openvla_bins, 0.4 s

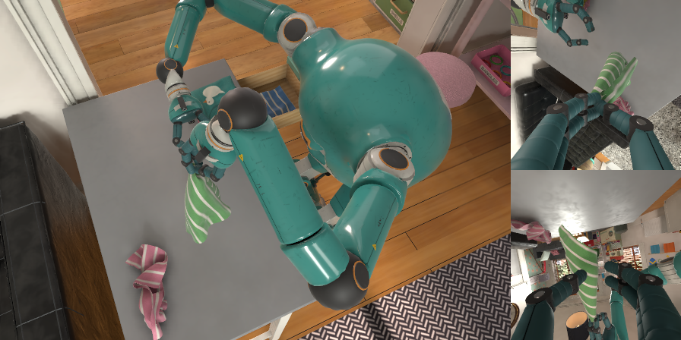R -140 -53 1021, 38 90 -22, 93 -37 9, 25, tips 0 -21 146, 12 20 147, -12 21 147. L -115 -8 785, -41 33 85, 68 73 5, 0, tips 0 7 144, 12 -1 146, -12 0 145. Base. Camera 1740, 2 -50 -87

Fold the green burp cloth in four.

131 144 122 127 131 127 50 128 128 128 128 128 128 128 128 128 124 130 127 128 104 86 0 128 128 128 128 128 128 128 128 128 128 128 128
